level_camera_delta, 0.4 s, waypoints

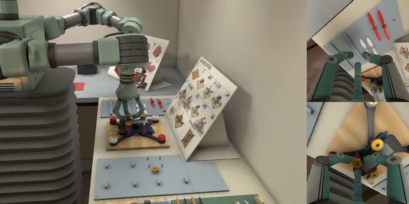R -91 515 1128, 1 100 0, 28 0 -96, 30, tips 0 -23 133, 20 11 133, -19 11 132. L -87 442 1401, 0 100 0, 100 0 7, 25, tips 0 21 147, 18 -10 147, -18 -10 146. Base. Camera 572, 1 37 93, 100 -2 0

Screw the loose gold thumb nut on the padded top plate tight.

R501500500499373500500t500500500i500500500m500500500 L500500500500500500501t500500500i500500499m500500500 B500500500
